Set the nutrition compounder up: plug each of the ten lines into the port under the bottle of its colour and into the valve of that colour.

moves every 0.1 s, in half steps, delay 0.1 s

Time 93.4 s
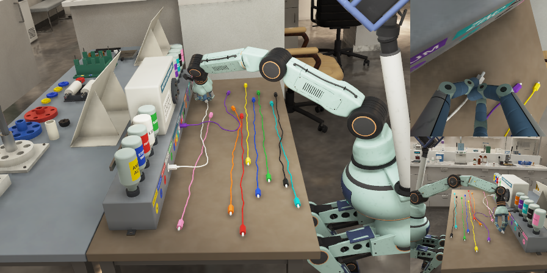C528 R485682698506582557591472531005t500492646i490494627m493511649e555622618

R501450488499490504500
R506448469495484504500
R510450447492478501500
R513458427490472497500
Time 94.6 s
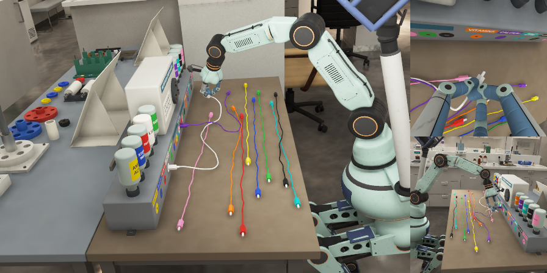C528 R489662659475589537558483580005t500492646i490494627m494511649e580588597

R499502416494464505500
R494506415495464506500
R493510414497462508500
R490514411497462508500
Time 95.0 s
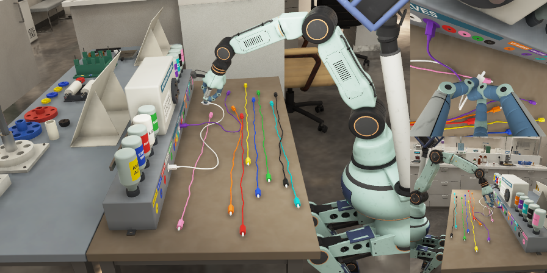C528 R488662640462589525534488593005t500492646i490494627m494511649e588582590

R485518408498464509500
R479522409500466507500
R474526412498468506500
R463530436498474506500
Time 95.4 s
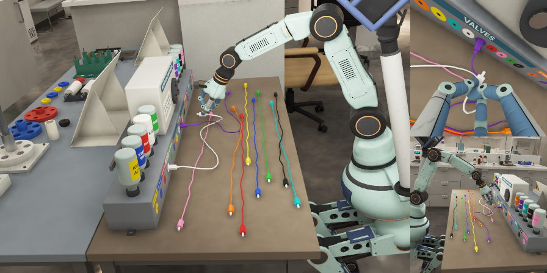C528 R484666620451586513508489599005t500492646i490494627m494511649e591580587

R450532459499480504500
R448528483499488504500
R456524494
R474512501
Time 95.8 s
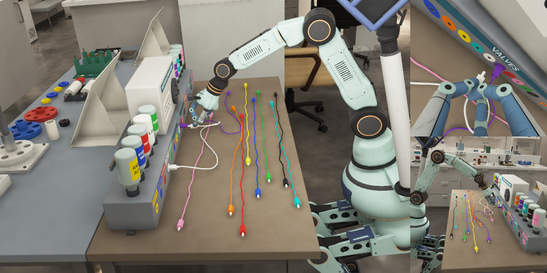C528 R475672610447585505494490599005t500492646i490494627m494511649e584583587

hold
R500500500
hold
hold
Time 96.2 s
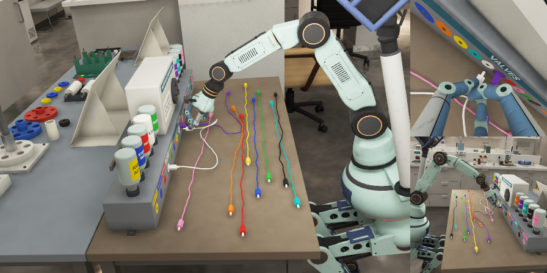C528 R471674610447584505493490599005t500492646i490494627m494511649e582585588

hold
Rt500499501m501491496
Rt500499502m500485494
Rt500500503m498481493
Rt500504501m502479491
